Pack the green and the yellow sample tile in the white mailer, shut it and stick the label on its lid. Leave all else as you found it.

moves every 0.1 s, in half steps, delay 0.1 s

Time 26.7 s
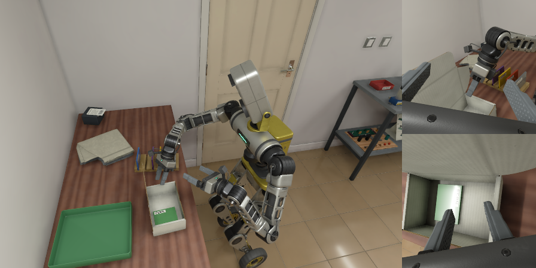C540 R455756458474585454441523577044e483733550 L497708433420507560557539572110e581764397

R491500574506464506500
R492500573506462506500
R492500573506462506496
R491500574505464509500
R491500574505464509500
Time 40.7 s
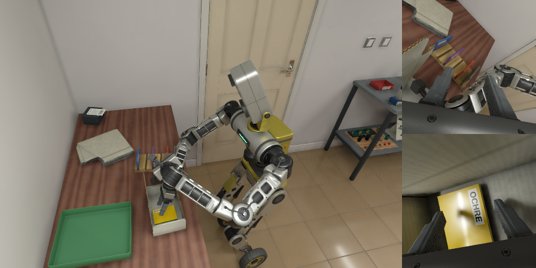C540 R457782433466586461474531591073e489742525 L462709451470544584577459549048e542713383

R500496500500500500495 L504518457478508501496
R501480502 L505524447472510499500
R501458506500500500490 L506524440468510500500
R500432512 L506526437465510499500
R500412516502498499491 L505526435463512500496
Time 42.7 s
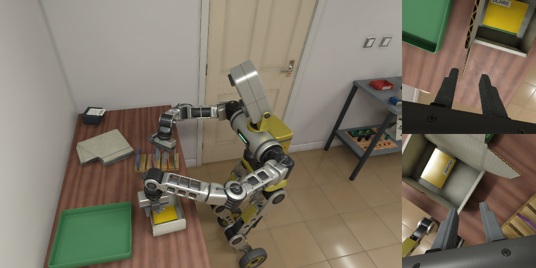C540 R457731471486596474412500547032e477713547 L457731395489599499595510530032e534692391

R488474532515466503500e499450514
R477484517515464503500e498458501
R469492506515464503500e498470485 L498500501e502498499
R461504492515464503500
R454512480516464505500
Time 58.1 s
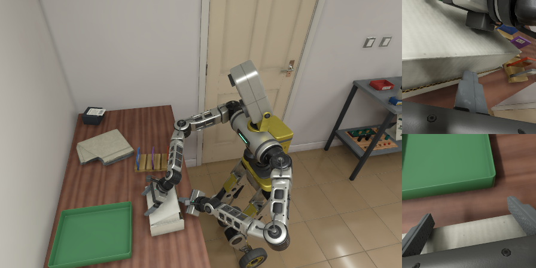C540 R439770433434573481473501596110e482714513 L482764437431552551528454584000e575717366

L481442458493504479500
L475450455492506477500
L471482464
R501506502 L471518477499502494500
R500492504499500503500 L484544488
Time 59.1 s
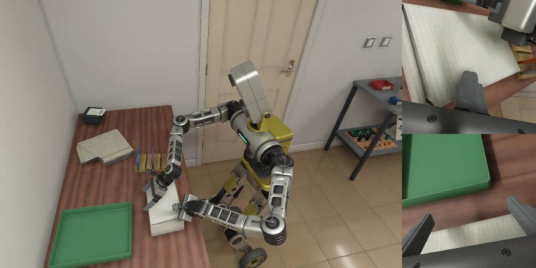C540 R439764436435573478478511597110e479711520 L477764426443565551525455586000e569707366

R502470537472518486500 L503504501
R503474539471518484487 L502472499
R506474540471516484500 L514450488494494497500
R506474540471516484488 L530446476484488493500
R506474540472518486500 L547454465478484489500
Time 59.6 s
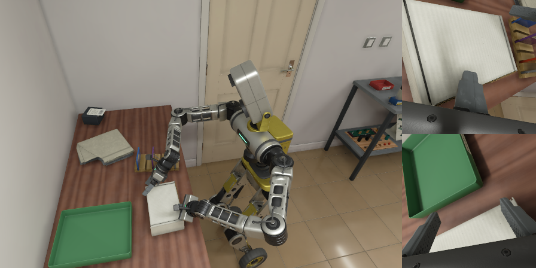C540 R440756447441574467497538592090e476711537 L479762426443566549523456587000e571706365

R505476538472518486488 L555464458475480489517
R505476538471518484500 L557472455473478488500e544466492
R506476540471516484488 L557472455472478486507e538472495
R506474540472516486500 L560472455472478486500e536474498
R506478540473518485488 L560474455473478485507
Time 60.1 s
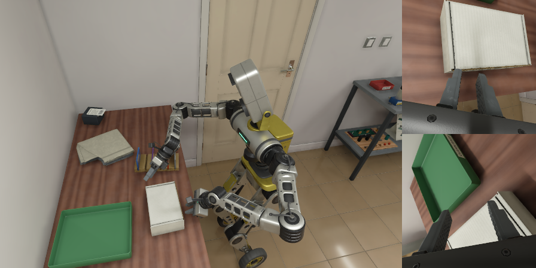C540 R441749457445571456518561577054e478713553 L493752415445580521502476597023e582696363

R505472538471518484500e517500559 L555472458474480487500
R506474540471516484488 L550476463478484489500
R504478537474514487500 L537484472483488491500
R503482530478512489500 L526490481489492492500
R503486521484510493500 L513494490
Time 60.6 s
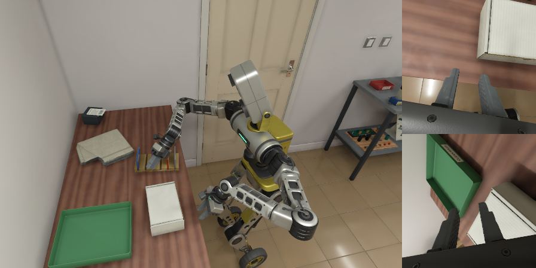C540 R443742468447566447538574555030e482714568 L507746405452587495485497599030e590692363

R502490515491506496500 L505498497499498498500
R501496506496502497500
hold
R500500500
R500500500500500500500
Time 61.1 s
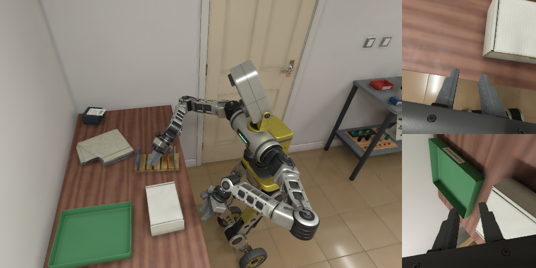C540 R443740471448564444543577547030e484714573 L509745403454588492482500598030e590691363

hold
B500500503
B500500509
B500500516
B500500524
B500500532
L502500499 B500500539
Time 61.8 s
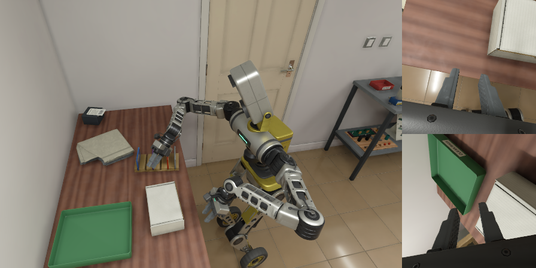C540 R444740465450564441541577549030e481714568 L513745400454588490478500598030e596691364

R501500497 B500500545
B500500551
B500500557
B501500562
L502500499 B501500567
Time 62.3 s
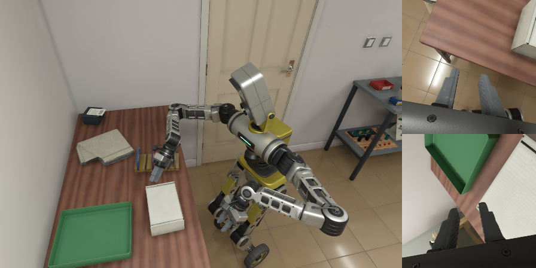C540 R451740441461564434532577555030e469714549 L530745389456588482461500592030e619692368

B500500572
B500500576
R502498499 B500500579
B501500581
B501500583
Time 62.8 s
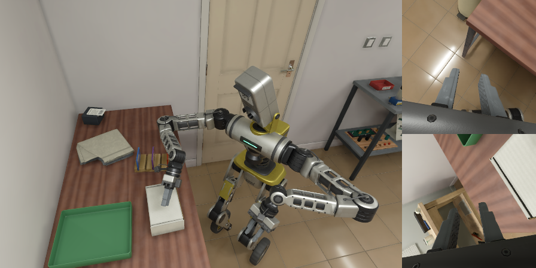C540 R470740407481564426516577562030e458714516 L560745379463588471438500578030e651692382

L500500500499498498500 B501500584
B500500585
L500500500500500500500 B500500585
B500500584
B501500582
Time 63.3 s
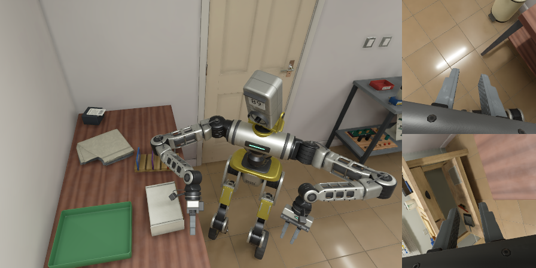C540 R502740376505564423496577564030e457714476 L597745377475588460416500555030e682691409

B501500580
B501500577
B500500573
B500500569
B500500565
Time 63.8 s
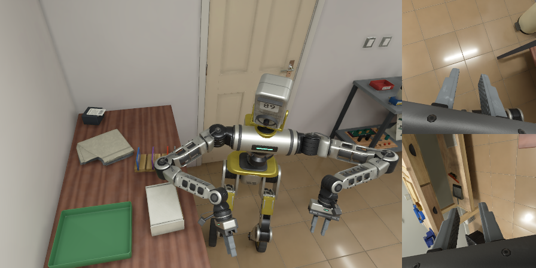C540 R540740358527564428477577560030e467714440 L630745386487588455404500528030e702692441

B501500560
B501500554
R498500501 L499500498 B500500547
B500500541
R498500501 B500500534
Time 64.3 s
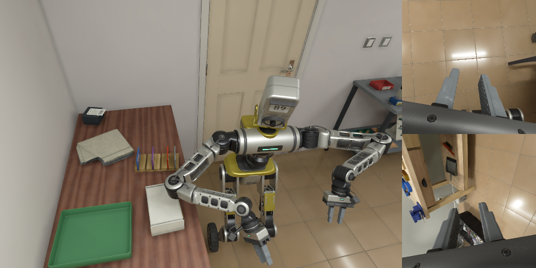C540 R570740351542564435465577554030e481714416 L651745398497588453400500507030e710692468

B500500527
B500500520
R497500499 B500500512
L497500499 B500500505
R497500499 B495500501
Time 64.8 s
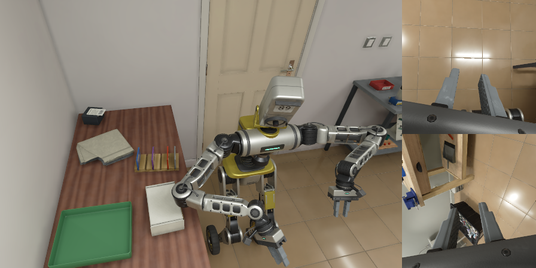C540 R583740351548564440460577550030e489714407 L660745405501588453400500497030e712692480

B485500500
B473500500
B462500500
B453500500
B446500501
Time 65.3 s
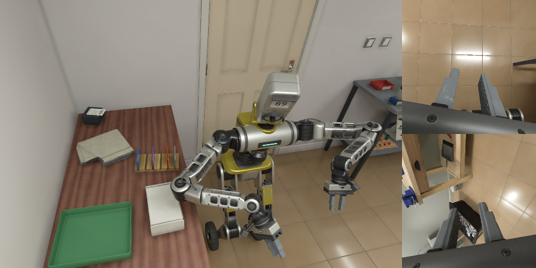C540 R580740361548564440460577550030e486714417 L657745415502588453400500497030e709691490

B440500501
B435500501
B433500500
B433500500
B434500501
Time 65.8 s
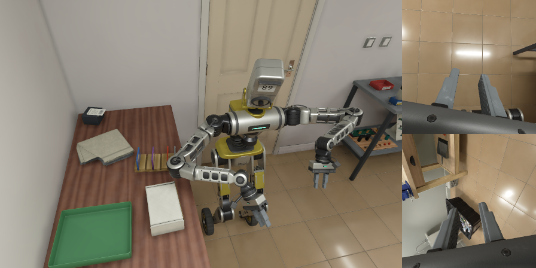C540 R573740393548564440460577550030e479714449 L650745447502588453400500497030e702691522

B437500501
B443500501
B450500500
B458500500
B467500500
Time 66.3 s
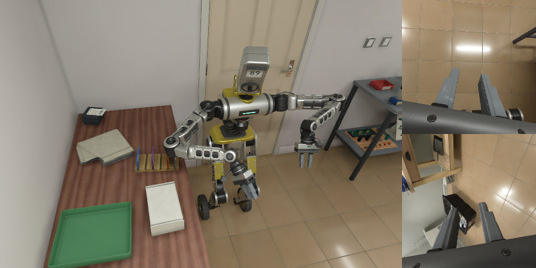C540 R566740424548564440460577550030e471714480 L642745479502588453400500497030e694691554

B477500500
B489500500
B498500498
B502500491
B502500480
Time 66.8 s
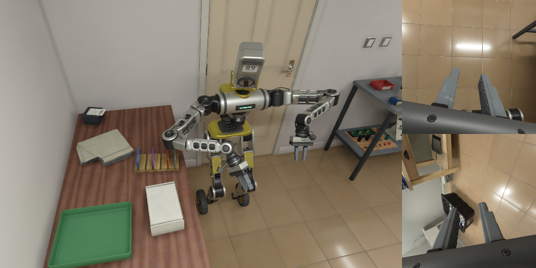C540 R563740434548564440460577550030e469714490 L640745489502588453400500497030e692691564

R498500501 L497498499500502500500 B503500470
B504500461
B505500452
R498500501500502500500 B505500444
B506499437
